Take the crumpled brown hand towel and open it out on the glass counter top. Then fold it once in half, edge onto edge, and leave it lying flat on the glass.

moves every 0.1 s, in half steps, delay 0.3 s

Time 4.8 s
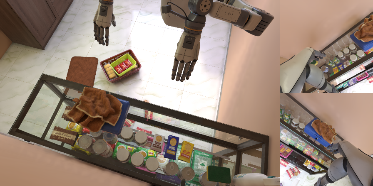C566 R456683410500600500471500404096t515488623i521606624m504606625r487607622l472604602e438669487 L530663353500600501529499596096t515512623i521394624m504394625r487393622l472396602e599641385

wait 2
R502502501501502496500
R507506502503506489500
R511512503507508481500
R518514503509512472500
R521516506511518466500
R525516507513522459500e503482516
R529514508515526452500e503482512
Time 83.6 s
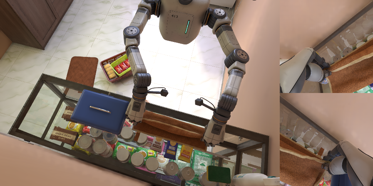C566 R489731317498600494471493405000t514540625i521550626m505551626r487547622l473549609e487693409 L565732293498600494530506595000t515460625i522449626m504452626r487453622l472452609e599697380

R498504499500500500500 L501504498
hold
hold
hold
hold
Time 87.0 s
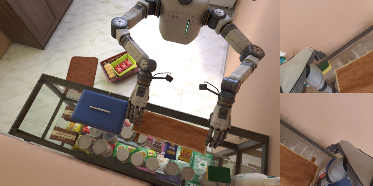C566 R494712327489592463473461412096t515488623i521604625m504606625r487606622l472604602e465683422 L569713304489592463527539588096t515512623i521395624m504394625r487393622l473398603e627698389

R514480531496500501500 L512480532498500501500
R505492515 L505492515
R501498504
hold
hold
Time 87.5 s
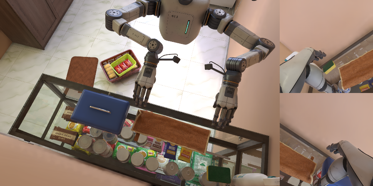C566 R499704339487590458474456414096t515488623i521605624m504606625r487606621l472603603e461679427 L573704316488590458526544586096t515512623i521394624m504394625r487393622l473398603e636696396

hold
hold
hold
hold
hold
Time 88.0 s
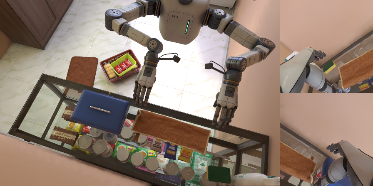C566 R499704339487590458474456414096t515488623i521605624m504606625r487606621l472603603e461679427 L573704316488590458526543586096t515512623i521394624m504394625r487393622l473397603e636696396

hold
hold
hold
hold
hold
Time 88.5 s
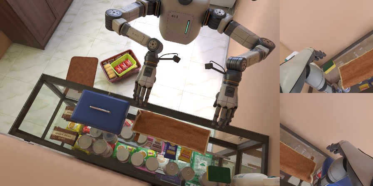C566 R499704339487590458474456414096t515488623i521605624m504606625r487606621l472603603e461679427 L573704316488590458526543586096t515512623i521394624m504394625r487393622l473397603e636696396

done
